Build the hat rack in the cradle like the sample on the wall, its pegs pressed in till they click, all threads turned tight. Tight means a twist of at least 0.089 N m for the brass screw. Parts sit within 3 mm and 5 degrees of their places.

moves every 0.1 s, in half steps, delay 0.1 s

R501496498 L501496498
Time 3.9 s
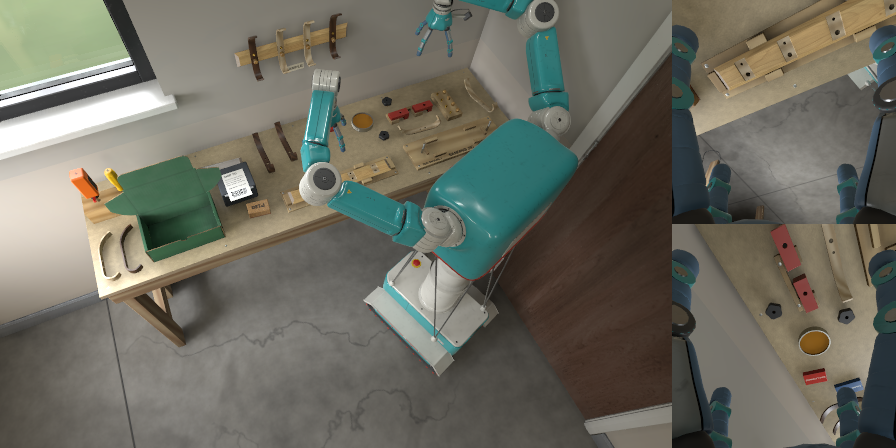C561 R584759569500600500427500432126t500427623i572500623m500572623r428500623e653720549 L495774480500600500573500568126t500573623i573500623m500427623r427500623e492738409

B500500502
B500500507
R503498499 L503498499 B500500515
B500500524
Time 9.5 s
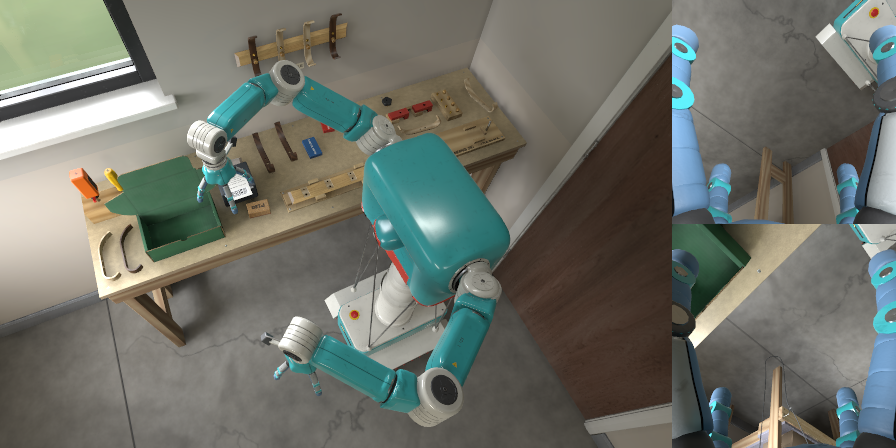C561 R428758423500600500540500409126t500427623i572500623m500572623r428500623e466720478 L483774309500600500460500592126t500573623i573500623m500427623r427500623e551738283

B503548470
B503547458
B502546439
R501496513 L501494512 B500544440
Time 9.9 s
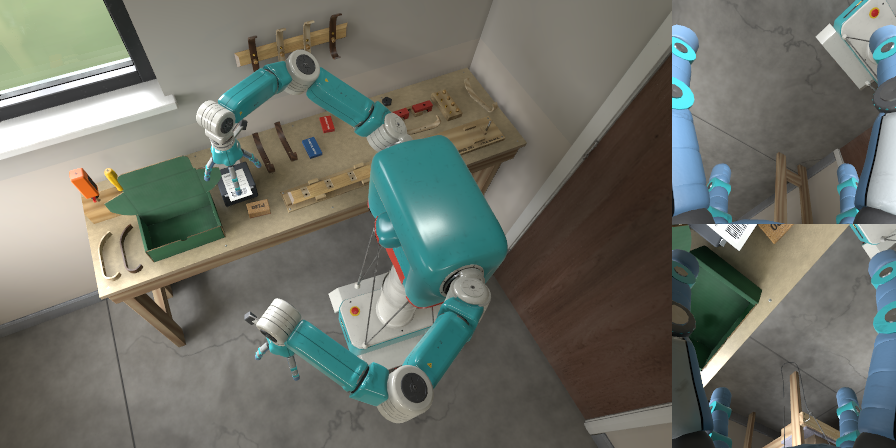C561 R432759439500600500528500404126t500427623i572500623m500572623r428500623e476720489 L471774320500600501472499596126t500573623i573500623m500427623r427500623e537738285

B499540450
B499539441
L498500499 B498538426
R500498509 B496535420
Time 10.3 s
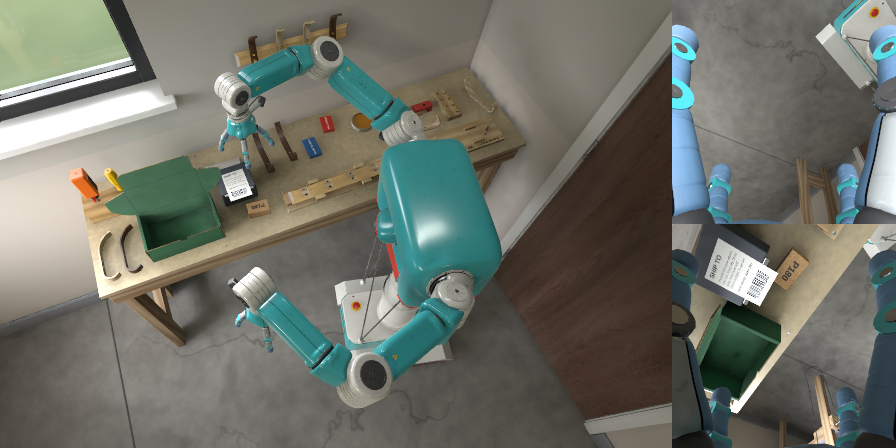C561 R439758461500600500512500401126t500427623i572500623m500572623r428500623e492720503 L458774336500600500488500599126t500573623i573500623m500427623r427500623e517738291

B494531428
B494527438
B495524433
R498500504 B496522423
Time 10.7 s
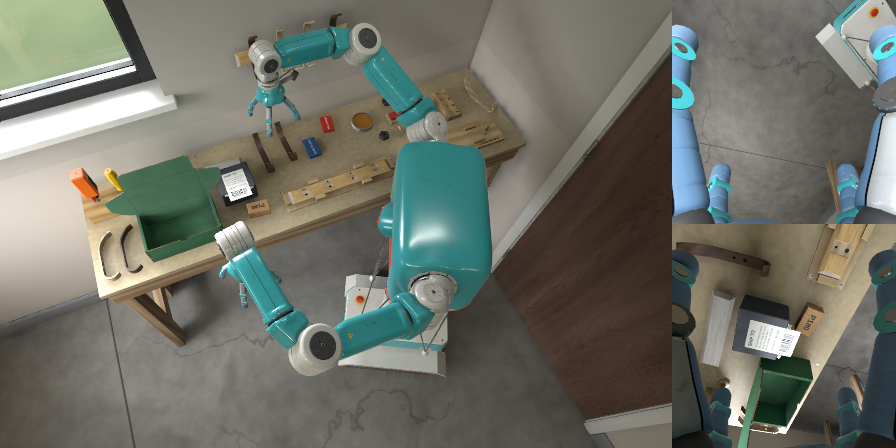C561 R457758488500600500488500401126t500427623i572500623m500572623r428500623e519720517 L446774363500600500512500599126t500573623i573500623m500427623r427500623e491738306

L501498507 B496519417
B496516419
B497512420
B498509417
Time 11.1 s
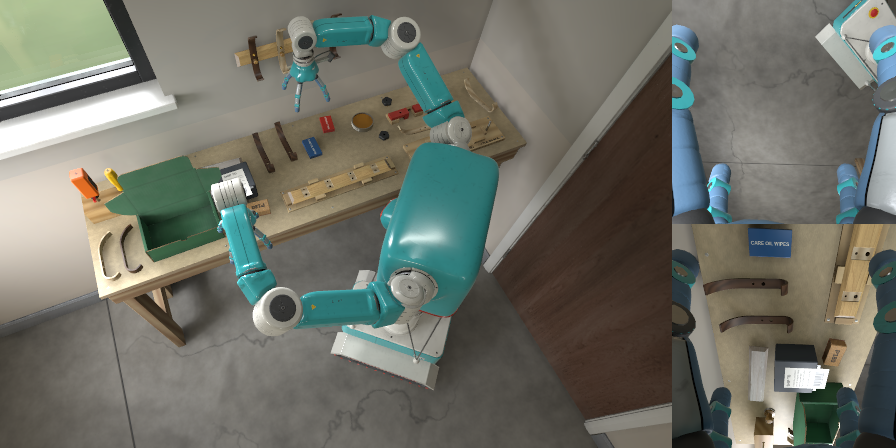C561 R481758512500600500465500407126t500427623i572500623m500572623r428500623e548720525 L440774393500600500536500593126t500573623i573500623m500427623r427500623e470738326

B499507412
R501498503 L501498503 B500504411
B500500414
R500498500 B501497416
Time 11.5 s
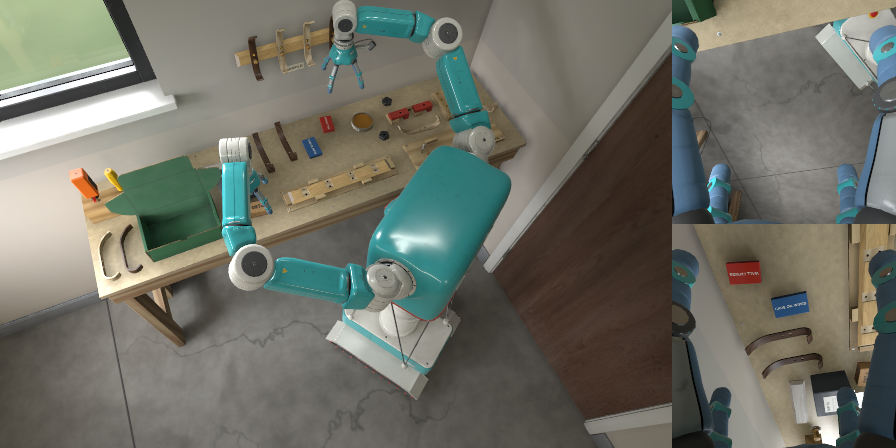C561 R511758529500600500442500418126t500427623i572500623m500572623r428500623e578720525 L441774425500600500558500581126t500573623i573500623m500427623r427500623e454738352

B502494416
B502491417
B502489421
B502486425
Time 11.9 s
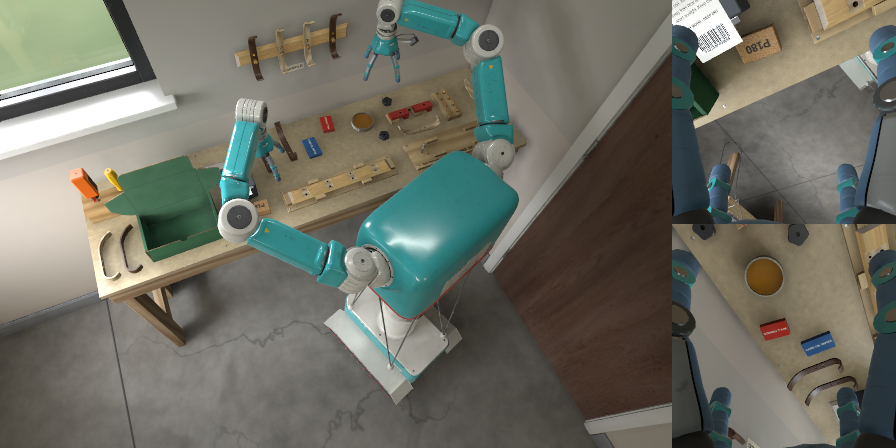C561 R543759540500600500423500436126t500427623i572500623m500572623r428500623e607720518 L449774456500600500577500564126t500573623i573500623m500427623r427500623e443738382

B502482431
B500480437
L500498500 B499477443
B498474442
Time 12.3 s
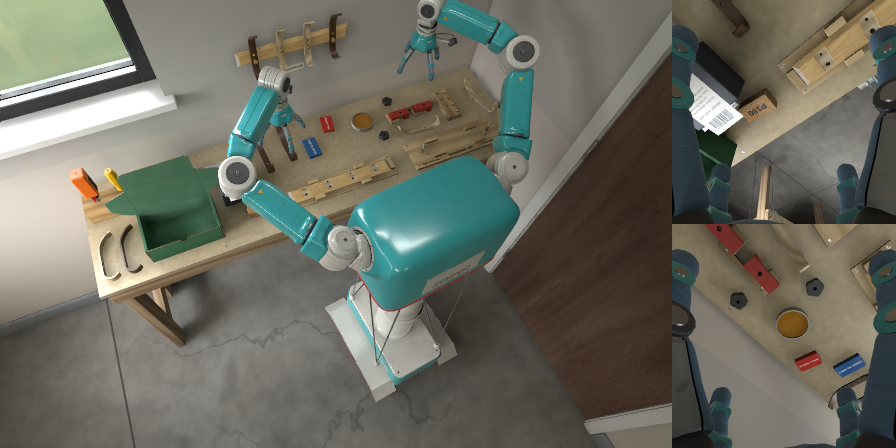C561 R572759544500600500411499454126t500427623i572500623m500572623r428500623e631720507 L462774483500600499589500545126t500573623i573500623m500427623r427500623e439738413

B497472444
B497469448
B497467444
B498465448
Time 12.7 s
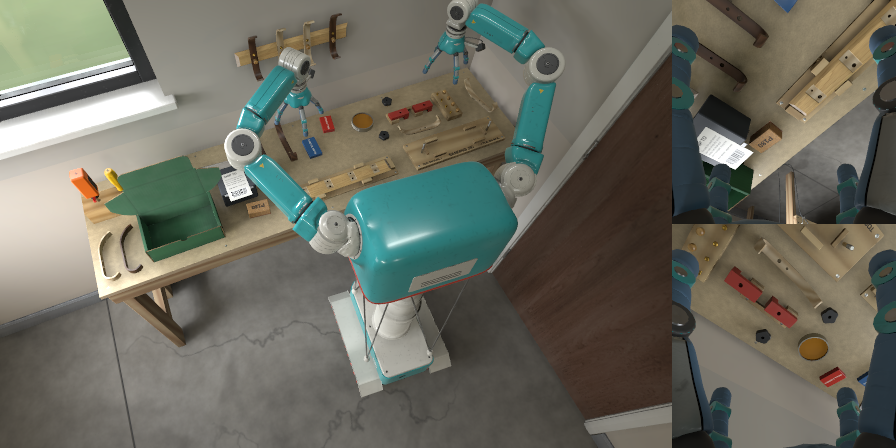C561 R594758541500600500404500471126t500427623i572500623m500572623r428500623e646720495 L475774500500600500596500529126t500573623i573500623m500427623r427500623e441738436

B499463451
B500461453
B502459460
B503458462
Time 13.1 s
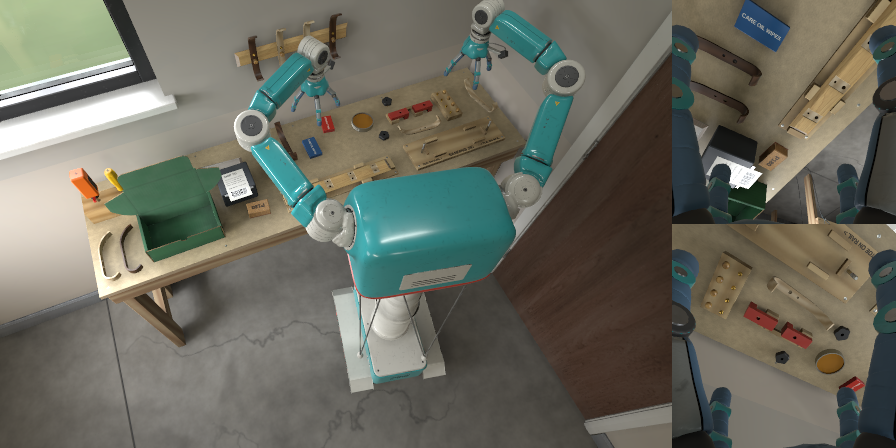C561 R610759536500600500401500483126t500427623i572500623m500572623r428500623e656720483 L487774511500600500599500517126t500573623i573500623m500427623r427500623e445738452

B505456471
R499500502 B505455483
L498498499 B506454494
B505453497
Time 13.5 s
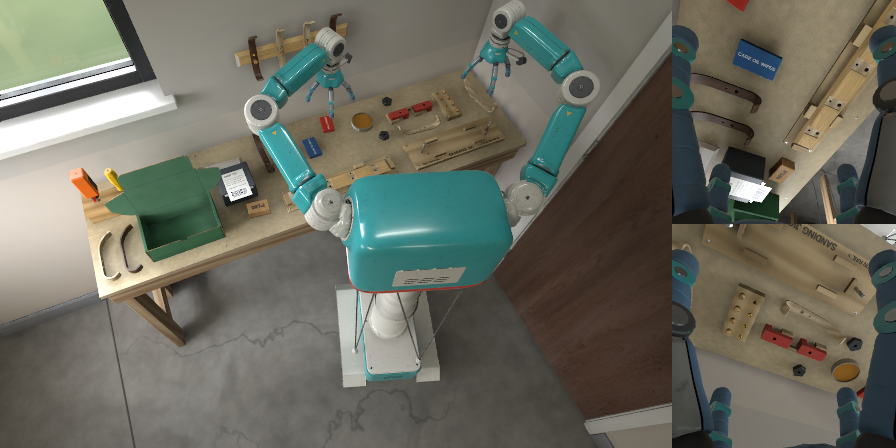C561 R622759532499600500400499492126t500427623i572500623m500572623r428500623e664720474 L497774519500600499600500507126t500573623i573500623m500427623r427500623e451738465

B504453499
R500496496
hold
hold
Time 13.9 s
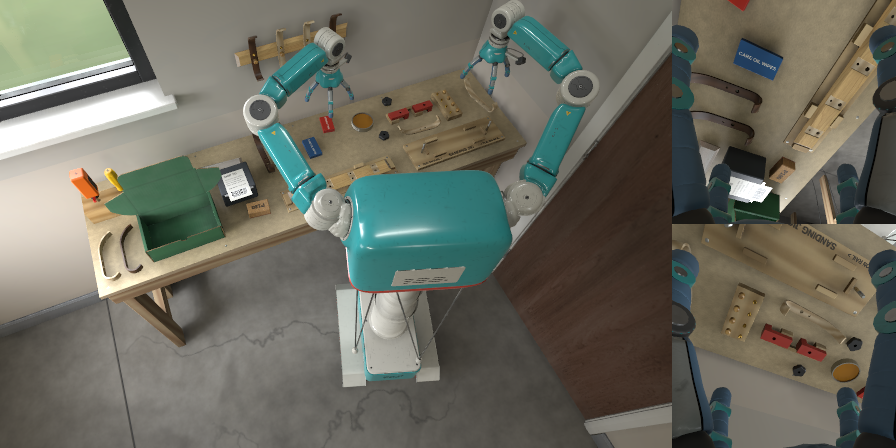C561 R622758532500600500400500493126t500427623i572500623m500572623r428500623e663720474 L497774518500600500600500507126t500573623i573500623m500427623r427500623e450738465

R502498501 L501498498
hold
hold
hold
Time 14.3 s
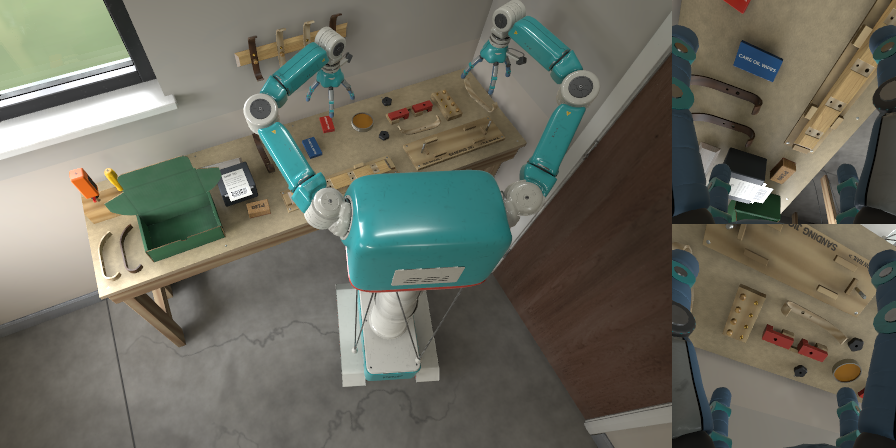C561 R623759532500600500400500493126t500427623i572500623m500572623r428500623e664720473 L498774519500600500600500506126t500573623i573500623m500427623r427500623e451738466

hold
hold
hold
L474508495495516506500t500492500i492500500m500508500r508500500 B500500500
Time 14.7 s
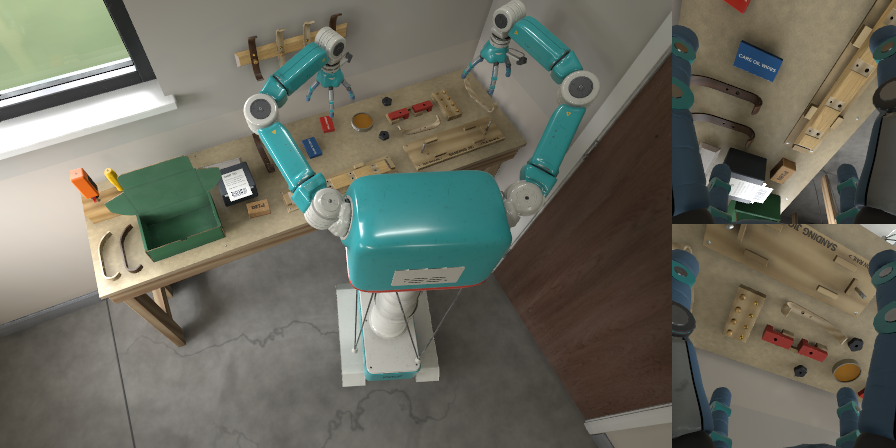C561 R623759532500600500400500493126t500427623i572500623m500572623r428500623e664720473 L498774519500600500600500506126t500573623i573500623m500427623r427500623e451738466

L445518491490534513500t500488501i490500502m500510502r510500502e484498486
L430528486488548517500t500481504i472500505m500528505r528500505e481494483
R491496500500498500500 L411528484487550518500t500499499i497500499m500503499r503500499e471488472
R487498505 L416530487486542516500t500503498e474496475
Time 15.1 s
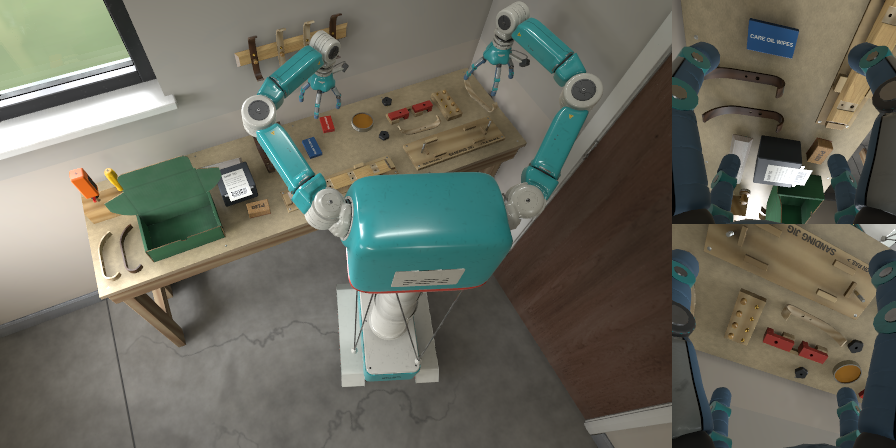C561 R624758530499600500400499494126t500427623i572500623m500572623r428500623e664720471 L486779517489599494597509479100t500557626i556500627m500445627r444500627e448737464

R496496498 L444518488491534511500i507500497m500493497r493500497e484502486
R508496493 L476506494495520506500t500498500i500500499m500500499r500500499
R509496495 L497500501498508504500t500479501i470500499m500530499r530500499
R505498498 L505500504t500499499i500500499m500500499r500500499
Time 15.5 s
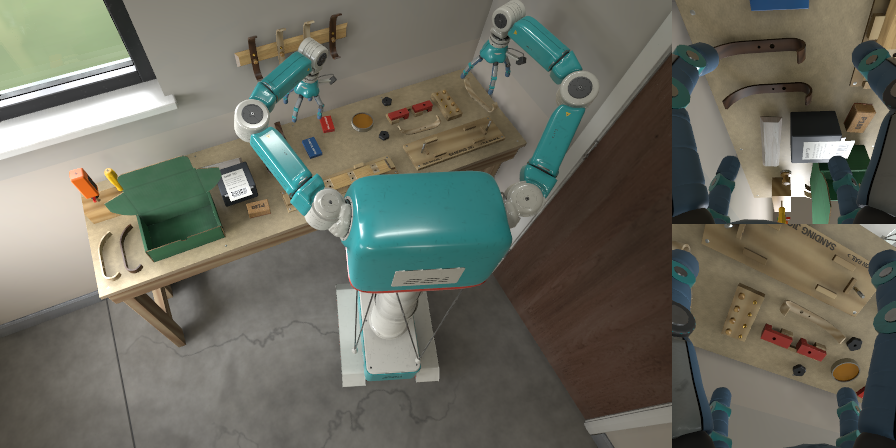C561 R623758531499600500400499493126t500427623i572500623m500572623r428500623e663720473 L475782515481598491590514459106t500560624i559500624m500441624r441500624e444737460

L504498502t500505499
hold
Li507500499m500493499r493500499
R499498497
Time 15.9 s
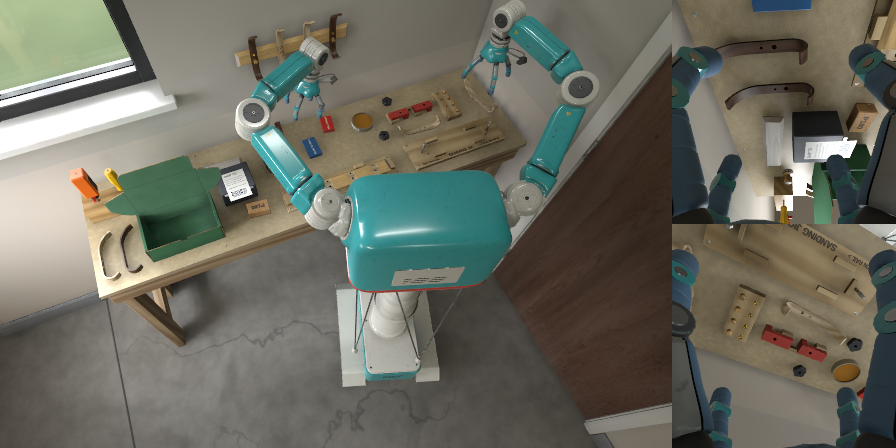C561 R623758532500600500400500493126t500427623i572500623m500572623r428500623e664720473 L475783516480598491590515459106t500560623i559500623m500441623r441500623e445737461

hold
hold
L490510498502500496500t500490500i493500500m500507500r507500500
L477524496502498495500t500486500i488500500m500512500r512500500
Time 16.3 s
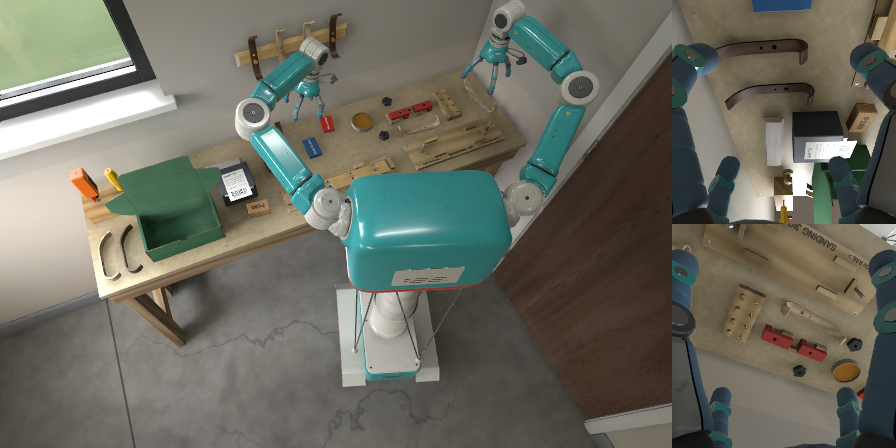C561 R623759532500600500400500493126t500427623i572500623m500572623r428500623e664720473 L475783516480598491590514459107t500560623i560500623m500440623r440500623e445737461

L466536498503496493500i488500500m500512500r512500500
L459546499506496492500i488500500m500512500r512500500
L451558498507496490500t500498500i488500500m500512500r512500500
L444568497507496485500t500497500i488500500m500512500r512500500
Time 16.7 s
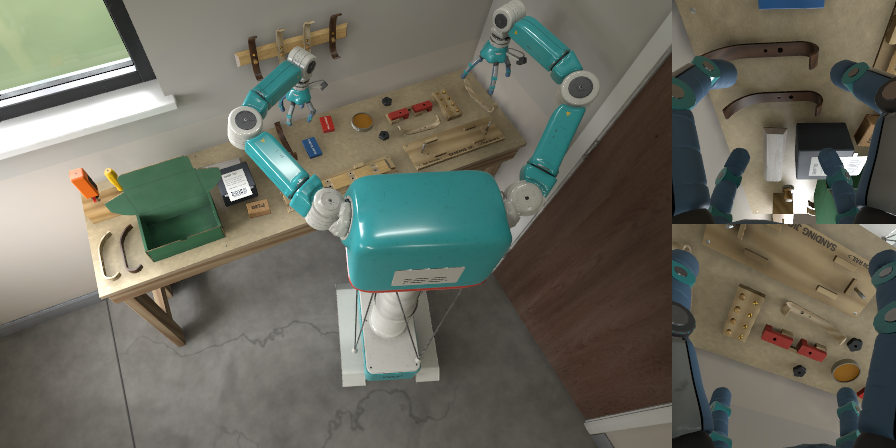C561 R623759532500600500400500493126t500427623i572500623m500572623r428500623e664720473 L467792516486599494592510462079t500547623i546500623m500454623r454500623e439741457

L440574497507494484500t500494500i488500500m500512500r512500500
L440578497509494484500t500492500i488500500m500512500r512500500
L451576498507494490500t500488500i495500500m500505500r505500500
L464570497503496493500t500488500i495500500m500505500r505500500
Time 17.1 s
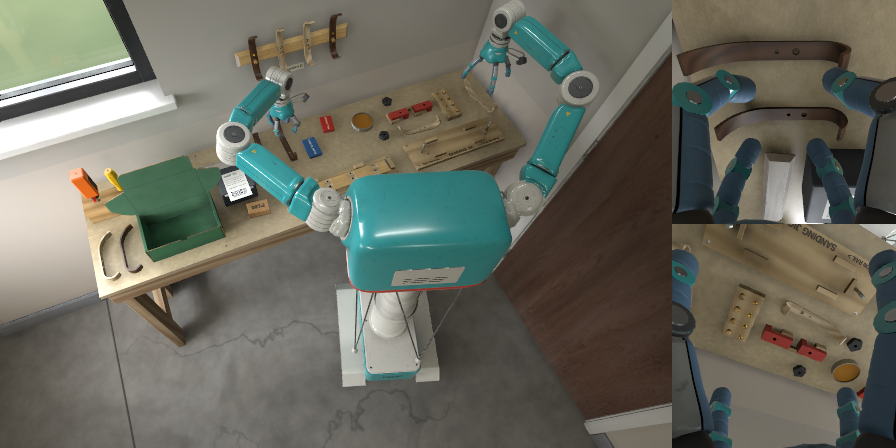C561 R623759532500600500400500493126t500427623i572500623m500572623r428500623e664720473 L455809516498600499594502466058t500540623i532500623m500468623r468500623e431749450

L481560498t500495499i492500498m500508498r508500498
L490548498t500484494i473500489m500527489r527500489
L496526498t500494498i493500498m500507498r507500498
L501506498t500484495i485500493m500515493r515500493
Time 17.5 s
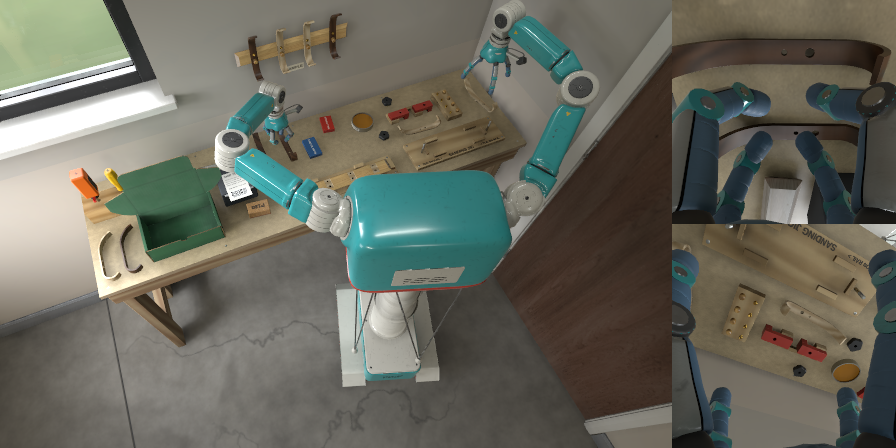C561 R623759532500600500400500493126t500427623i572500623m500572623r428500623e664720473 L451822516500600499594500467027t500525621i516500618m500484618r484500618e428755448

Lt500505503i514500505m500486505r486500505
hold
hold
Lt500504501
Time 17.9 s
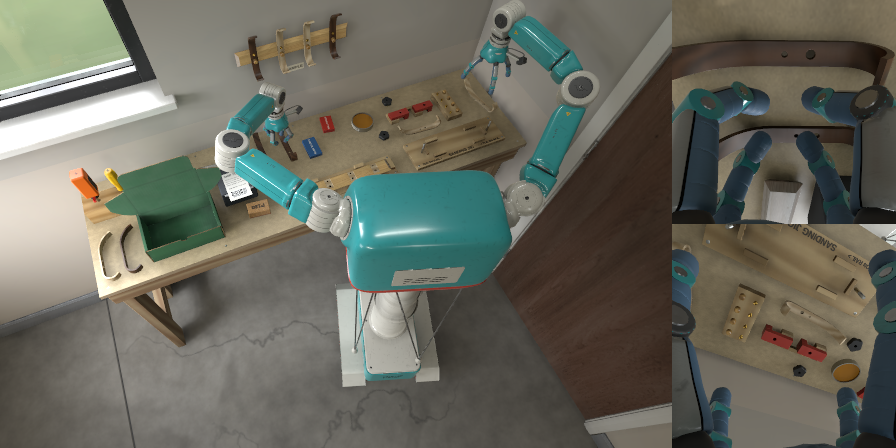C561 R623759532500600500400500493126t500427623i572500623m500572623r428500623e664720473 L451822516500600500594500467037t500526623i524500622m500476622r476500622e428755448

L501494498
hold
L501494498
hold
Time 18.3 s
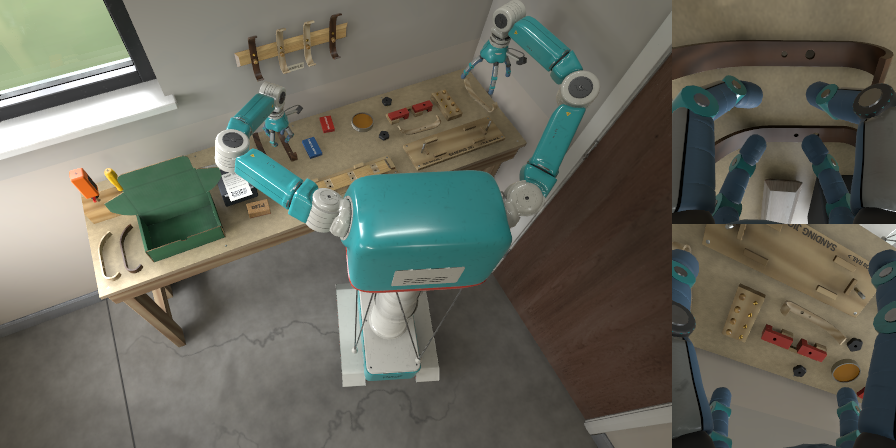C561 R623759532500600500400500493126t500427623i572500623m500572623r428500623e664720473 L451822516500600499594500467043t500529623i528500623m500472623r472500623e428755448

hold
hold
L519514506e508502512
L533528515e516510527
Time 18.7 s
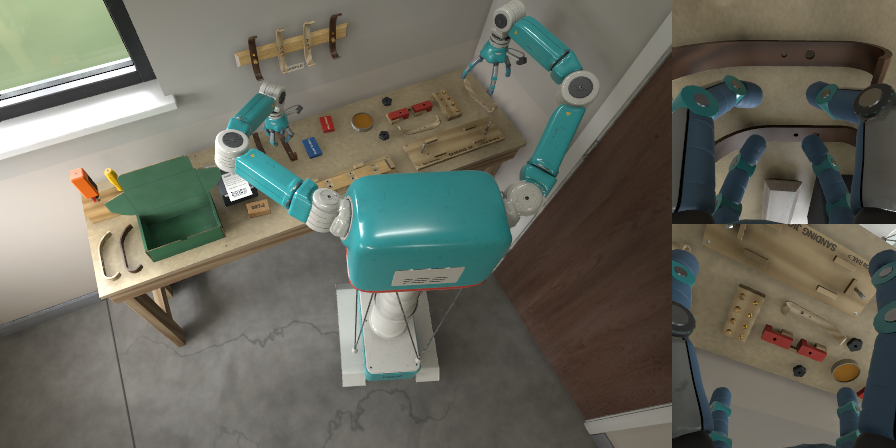C561 R623759532500600500400500493126t500427623i572500623m500572623r428500623e664720473 L452822516500600500594500467044t500529623i528500623m500472623r472500623e428755448

L522536530500502500500e522518534
L499534541
L488528543
L486524536
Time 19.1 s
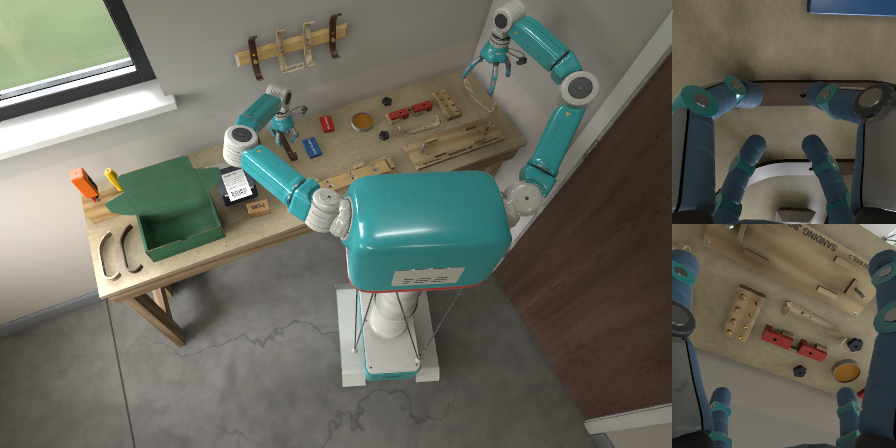C561 R623759532500600500400500493126t500427623i572500623m500572623r428500623e664720473 L455830524500600499594500466044t500529623i528500623m500472623r472500623e433758455

L491524520502500501500
L496524505
L498520499
L501516498
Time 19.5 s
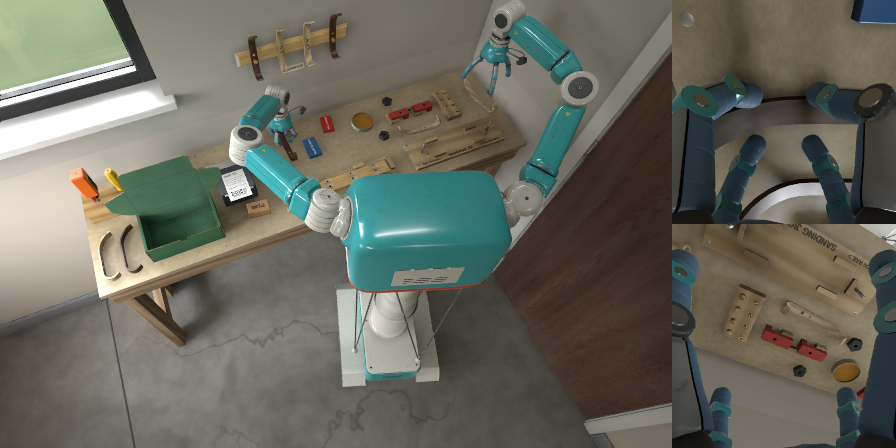C561 R623759532500600500400500493126t500427623i572500623m500572623r428500623e664720473 L453836527500600500594500466044t500529623i528500623m500472623r472500623e436763459

L501508498
hold
hold
Lt500495500i496500500m500504500r504500500
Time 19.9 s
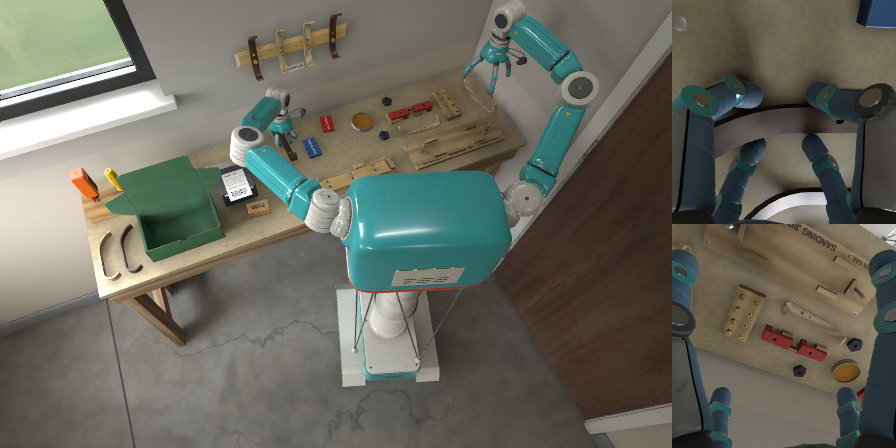C561 R623759532500600500400500493126t500427623i572500623m500572623r428500623e663720473 L453838527500600500594500466044t500529623i528500623m500472623r472500623e436764460

hold
Lt500495500i496500500m500504500r504500500
Lt500495500i496500500m500504500r504500500
Lt500499500i499500500m500501500r501500500
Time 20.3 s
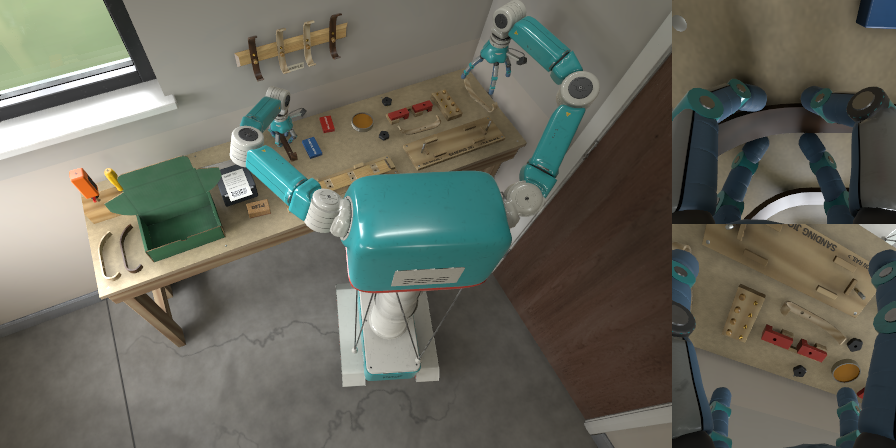C561 R623759532500600500400500493126t500427623i572500623m500572623r428500623e663720473 L453838527500600500594500466035t500524623i524500623m500475623r476500623e436764460

Lt500486493i479500490m500521490r520500490
Lt500473483i463500474m500537474r537500474
Lt500470478i458500464m500542464r540500466
Lt500472480i461500467m500539467r539500467
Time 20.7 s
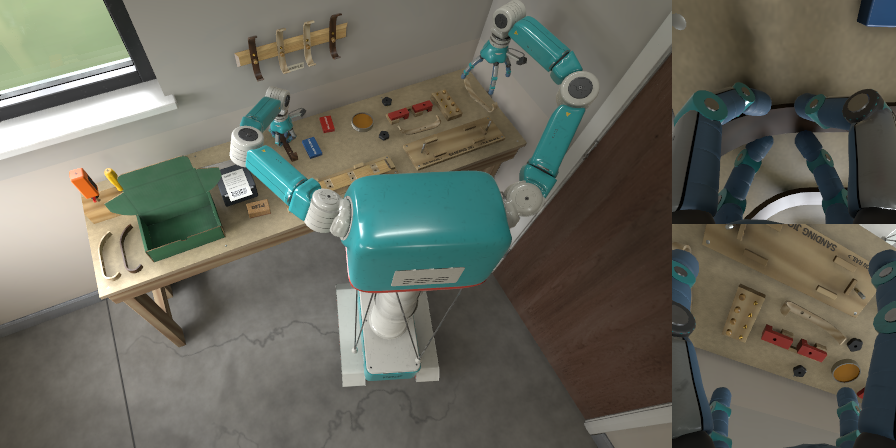C561 R623759532500600500400500493126t500427623i572500623m500572623r428500623e663720473 L453838527500600500594500466026t500519621i520500621m500480621r480500621e436764460

Lt500473481i462500469m500538469r539500468
L501488498m500537470
L501472498i462500470r538500469
L506460487
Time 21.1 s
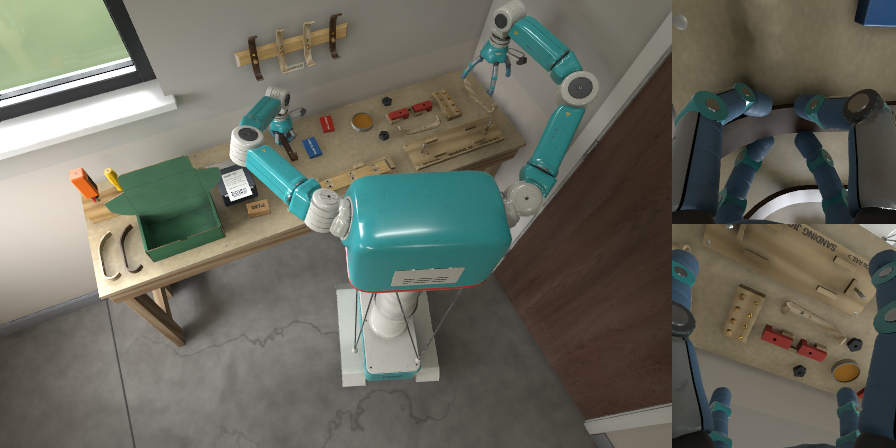C561 R623759532500600500400500493126t500427623i572500623m500572623r428500623e663720473 L453836527500600499594500466025t500519621i520500621m500480621r480500621e436764460

L516456465
L519448454
L518432455t500474482i463500471m500537471
L524422467
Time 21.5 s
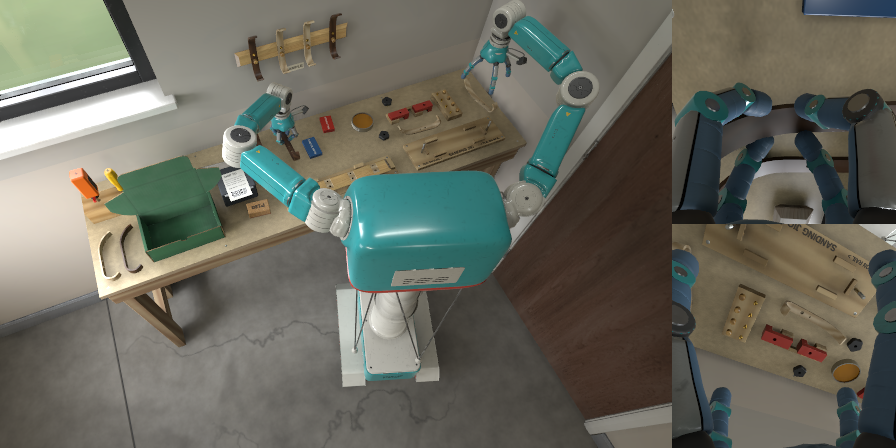C561 R623758532500600500400500493126t500427623i572500623m500572623r428500623e663720473 L456826520500600500594500466025t500519621i520500621m500480621r480500621e432758455

L535420481
L563436487
L594466485500502500500
L616486482e528490535
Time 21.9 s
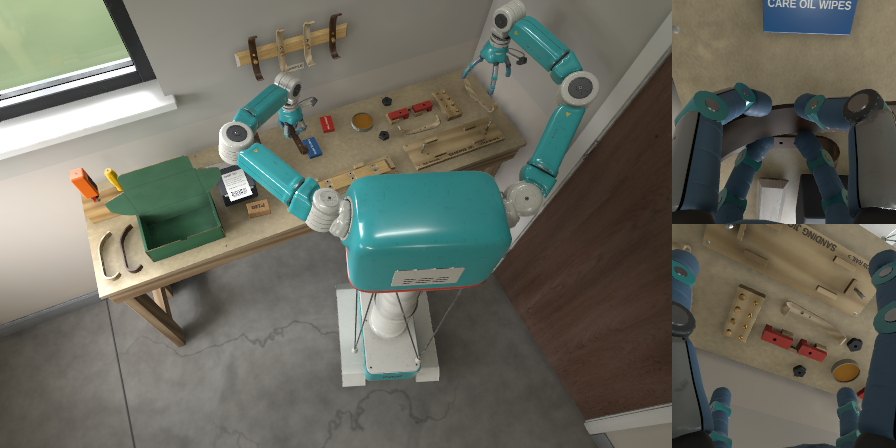C561 R623758532500600500400500493126t500427623i572500623m500572623r428500623e663720473 L467812516500600500594500466025t500519621i520500621m500480621r480500621e432751452

L622494478498502499500e538490543
L624498477
L624498479500502500500
L624496479
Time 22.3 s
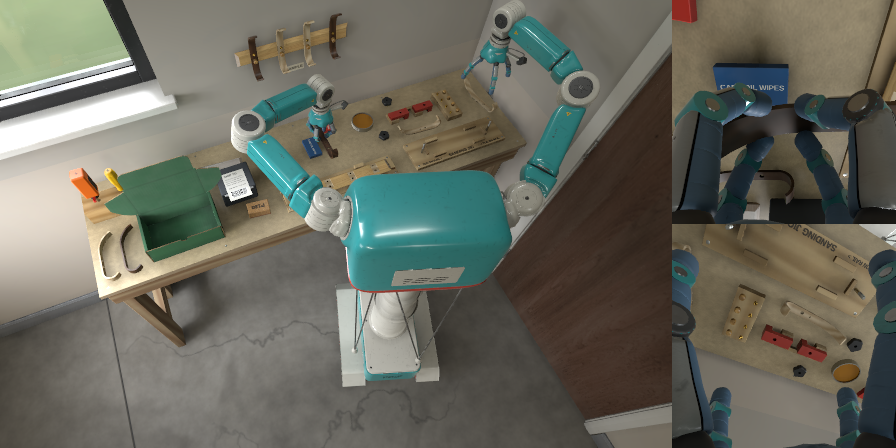C561 R623759532500600500400500493126t500427623i572500623m500572623r428500623e664720473 L493811512500600500594500465025t500519621i520500621m500480621r480500621e439749461

L624496479501502498500
L621498480
L612502480500502500500i463501472m499536472r538501469e575500547
L588510485498502499500i463501472m499536472r538501469e565500536
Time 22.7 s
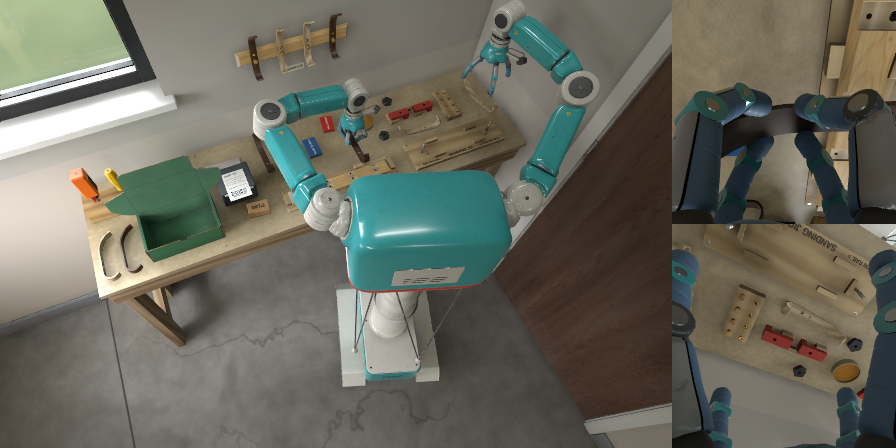C561 R623758532500600500400500493126t500427623i572500623m500572623r428500623e664720473 L523812507500600500593500463025t500519621i520500621m500480621r480500621e458749475

L560524489495502498500i463501472m499536472r538501469
L532526492495500496500i463501472m499536472r538501469
hold
L501500498
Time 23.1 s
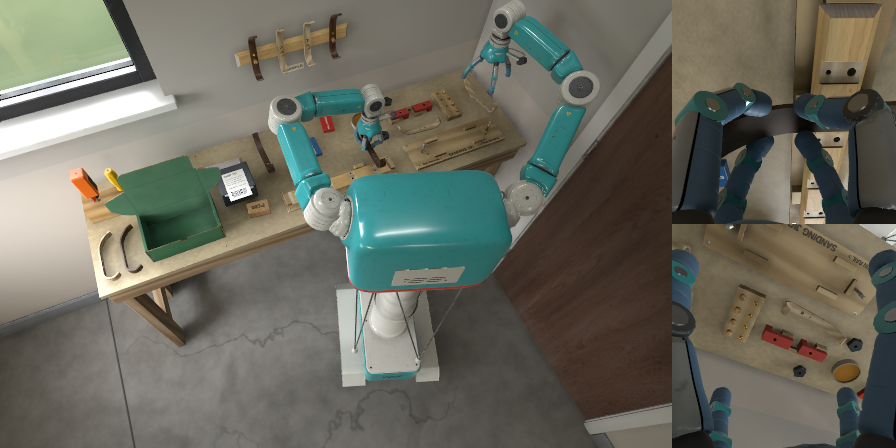C561 R623759532500600500400500493126t500427623i572500623m500572623r428500623e664720473 L531816505501600497593498463025t500519621i520500621m500480621r480500621e464752478

hold
hold
Li463501472m499536472r538501469
Li463501472m499536472r538501469
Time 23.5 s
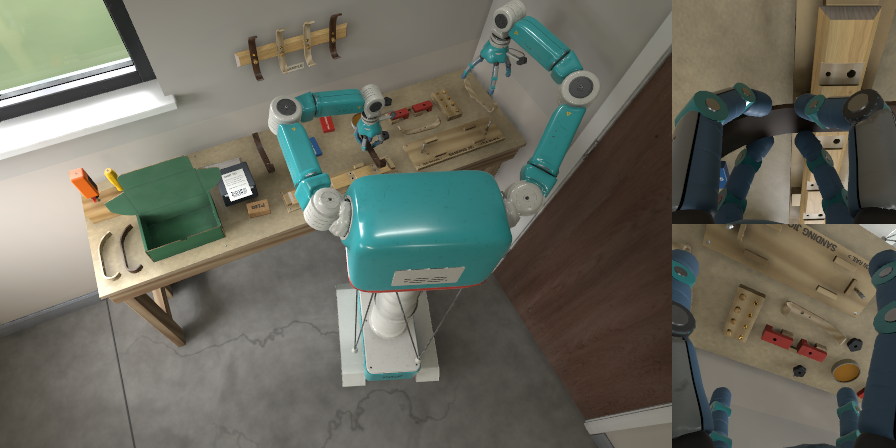C561 R623759532500600500400500493126t500427623i572500623m500572623r428500623e664720473 L531816505502600497593497463025t500519621i520500621m500480621r480500621e464752478

L499498497i463501472m499536472r538501469
Li463501472m499536472r538501469
Li463501472m499536472r538501469
Li463501472m499536472r538501468
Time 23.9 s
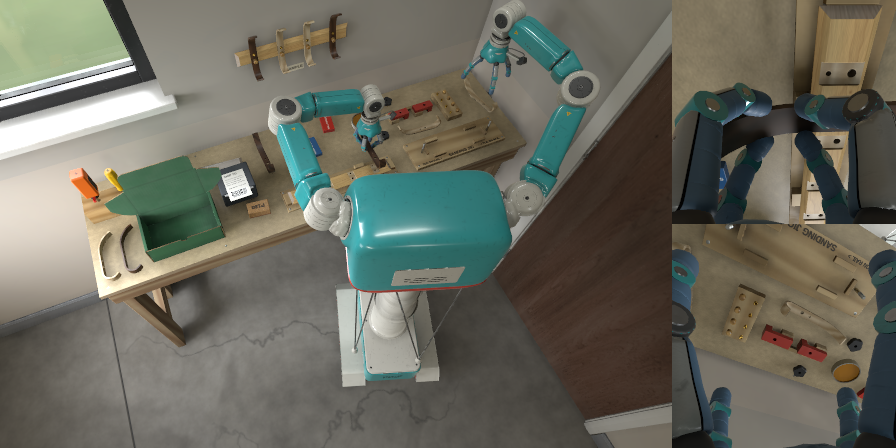C561 R623759532500600500400500493126t500427623i572500623m500572623r428500623e664720473 L531816505502600497593497463025t500519621i520500621m500480621r480500621e464752478

Li463501472m498536472r538501468
L501502498i463501472m498536472r538501468
L507524494499502502500i463501472m498536472r538501468
L512550492i463501472m498536472r538501468
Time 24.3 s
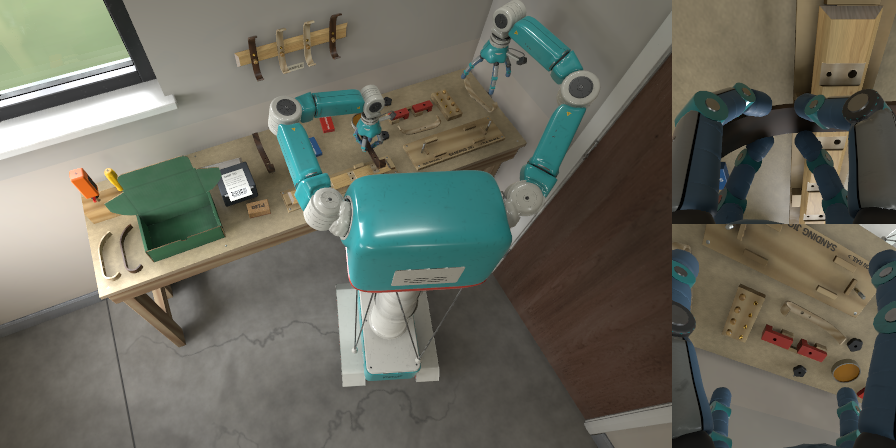C561 R623759532500600500400500493126t500427623i572500623m500572623r428500623e664720473 L531817505502600497593498463025t500519621i520500621m500480621r480500621e464752478

L511560494i463501472m498536472r538501468
L506554496i463501472m498536472r538501468
L501540498i463501472m498536472r538501468
L499524497i463502472m498536472r538501468
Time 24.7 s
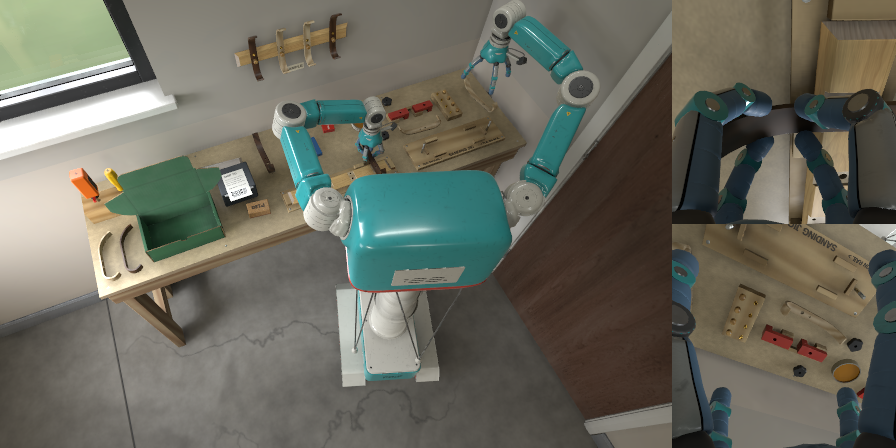C561 R623759532500600500400500493126t500427623i572500623m500572623r428500623e664720473 L533830504501600497592498462025t500519621i520500621m500480621r480500621e467759480

L501510498i463502472m498536472r538501468
Li463502472m498536472r538501468
Li463502472m498536472r538502468
Lt500474481i463502472m498536472r538502468
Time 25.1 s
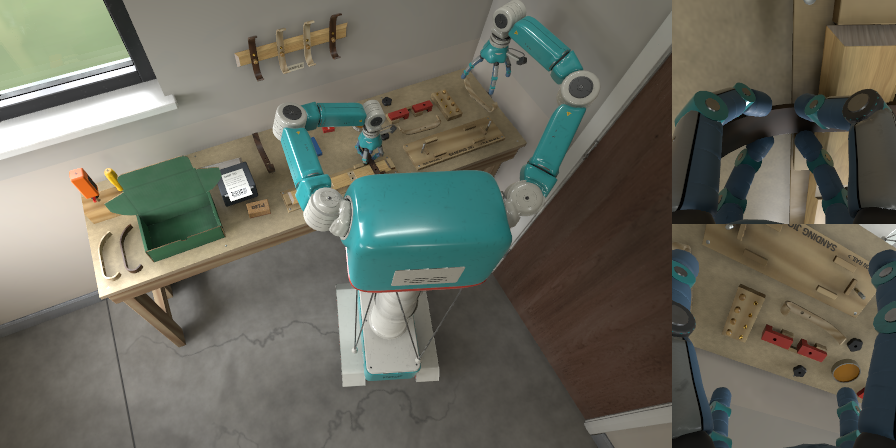C561 R623759532500600500400500493126t500427623i572500623m500572623r428500623e664720473 L533832504501600497592498462025t500519621i520500621m500480621r480500621e467761480

Lt500479487i470502481m498530481r532501478
Lt500492496i489501495m499511495r512501494
Lt500501500i501500500m500499500r499500500
Lt500502500i501500500m500499500r498500500
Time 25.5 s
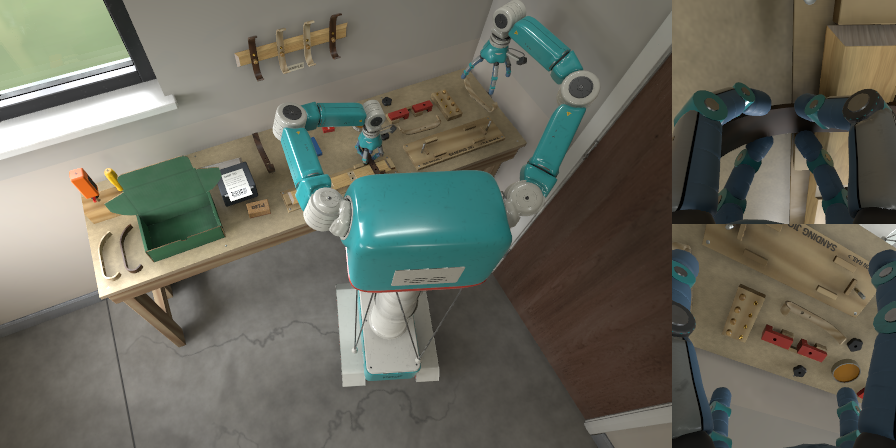C561 R623759532500600500400500493126t500427623i572500623m500572623r428500623e664720473 L533832504501600497592498462027t500519621i521500622m500479622r479500621e467761480

Lt500504500i502500499m500498499r496500500
Lt500505501i503500500m500497500r495500501
Lt500508501i506500500m500494500r493500501
Lt500507502i507500501m500493501
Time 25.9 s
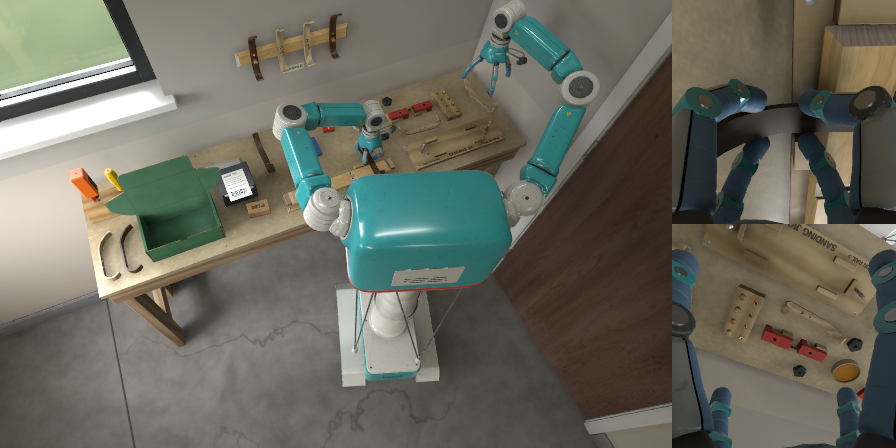C561 R623759532500600500400500493126t500427623i572500623m500572623r428500623e664720473 L533832504501600497592498462035t500523621i525500622m500475622r475500622e467761480

Li504500501m500495501r496500501
Li502500501
Lr498500501
Lt500501500
L501496498r499500500
hold
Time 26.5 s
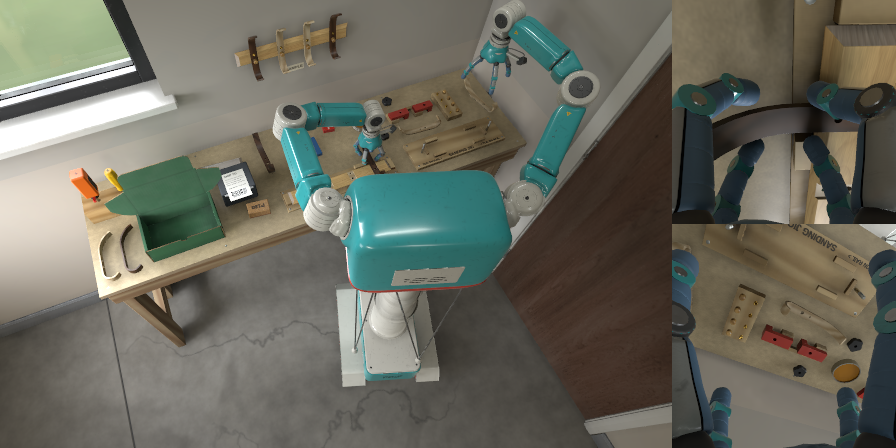C561 R623759532500600500400500493126t500427623i572500623m500572623r428500623e664720473 L533832504501600497593498462047t500530623i530500623m500470623r470500623e467761480

hold
L499496497
L499494497
L501488498
L501480498
L501460498
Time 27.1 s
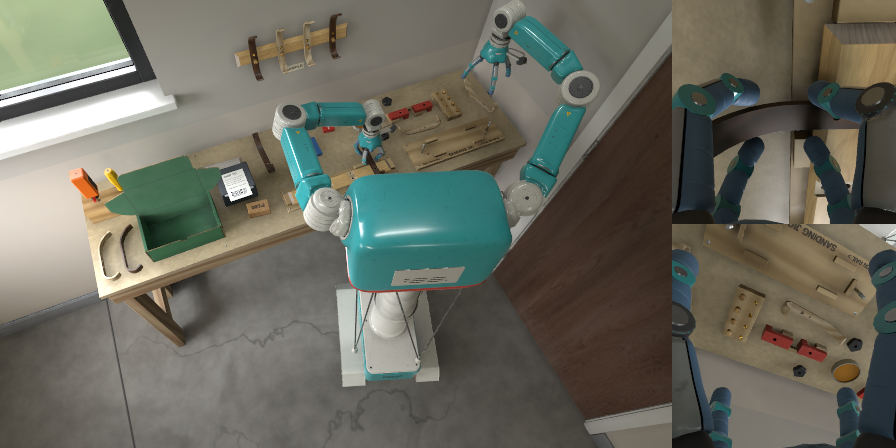C561 R623759532500600500400500493126t500427623i572500623m500572623r428500623e664720473 L533831504501600497593498462047t500530623i530500623m500470623r470500623e467760480

L498438499
L485424500
L466424498
L435446499
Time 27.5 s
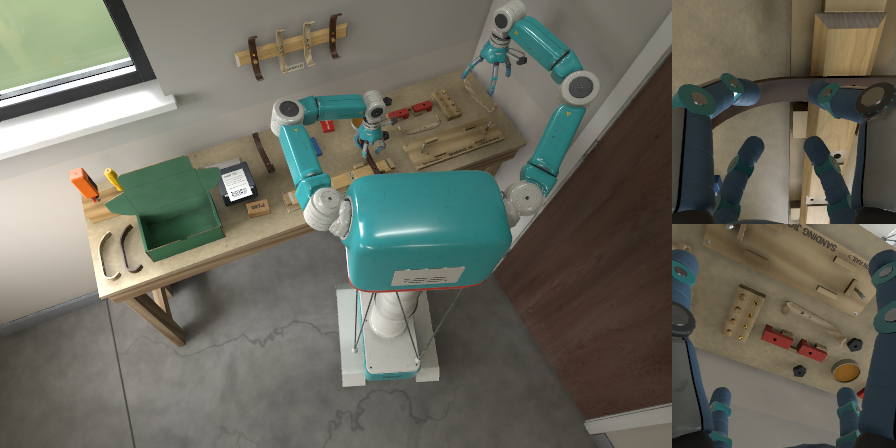C561 R623759532500600500400500493126t500427623i572500623m500572623r428500623e664720473 L532820505501600497593498462047t500530623i530500623m500470623r470500623e465754479

L405472501500498500500
L385490501e420492449
L381496502e420490440
L379498501502498501500
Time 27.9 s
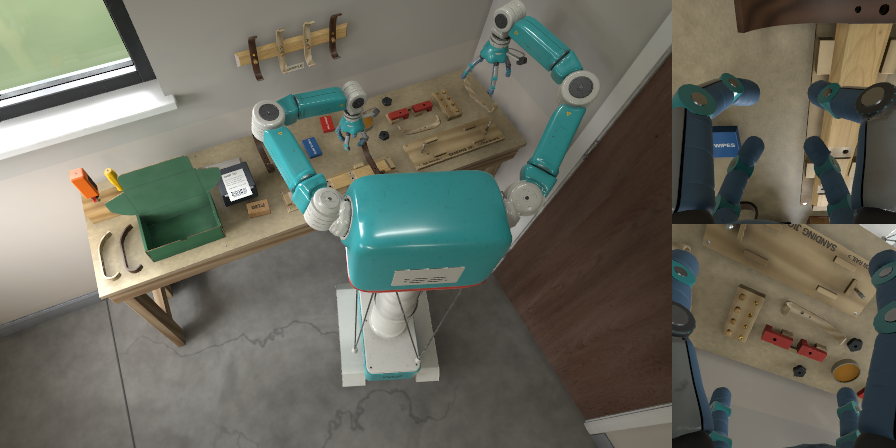C561 R623759532500600500400500493126t500427623i572500623m500572623r428500623e664720473 L513812505501600497593498463047t500530623i530500623m500470623r470500623e450750470

L382498500
L381496502
L381498502
L381498502501498503500
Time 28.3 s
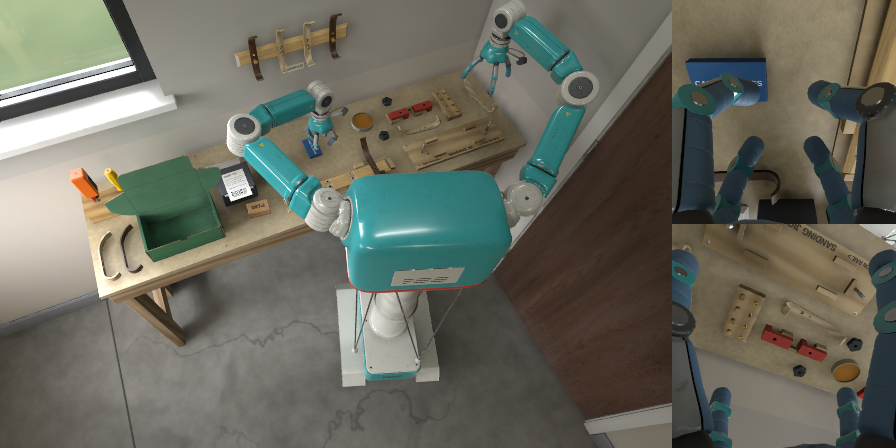C561 R623758532500600500400500493126t500427623i572500623m500572623r428500623e664720473 L487813506501600498593498464047t500530623i530500623m500470623r470500623e435749456

L381498502
L379496501502498501500e470496449
L381496502e477492454
L381498502502498501500
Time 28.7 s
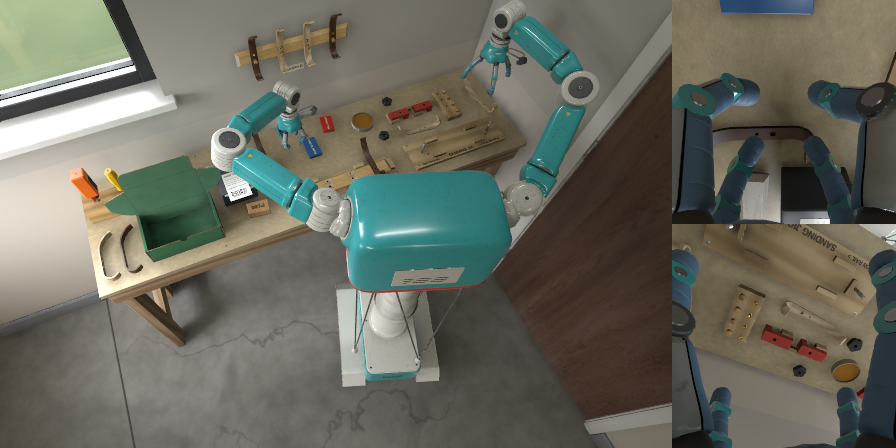C561 R623758532500600500400500493126t500427623i572500623m500572623r428500623e664720473 L461813507500600499594499465047t500530623i530500623m500470623r470500623e427749444

L385502501
L399512501500498500500
L419526501
L450538499
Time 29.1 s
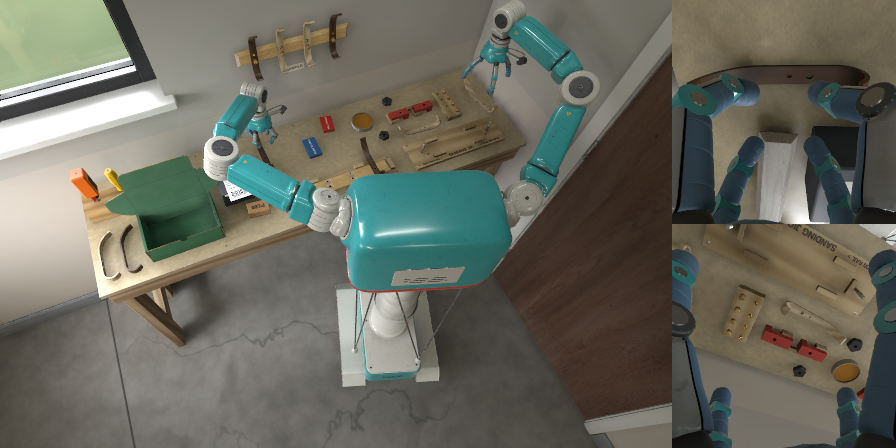C561 R623759531500600500400500493126t500427623i572500623m500572623r428500623e664720473 L436814508501600499594499466047t500530623i530500623m500470623r470500623e423750437

L478542499501500503500
L494526499
hold
L501498498
